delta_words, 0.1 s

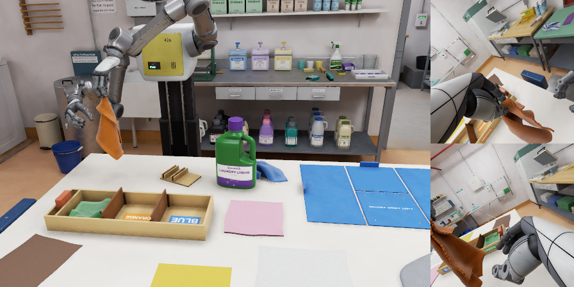R -596 512 1503, 77 45 -45, -50 0 -86, 30, tips 15 28 135, 25 74 136, 6 73 136, -11 75 132. L -469 373 1437, 0 100 0, 50 0 86, 1, tips 20 -57 132, 26 -74 135, 6 -74 134, -11 -70 131. Base. Camera 746, -1 40 92, 100 4 0

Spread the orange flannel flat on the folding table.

R up 4 away 9 tipaway 1 cw 3 tipleft 1 close 1t500499499i499500500m500501499r500499500 L left 1 away 1 ccw 13 close 1t501486494i498513497m500501499r500500500 B500500500
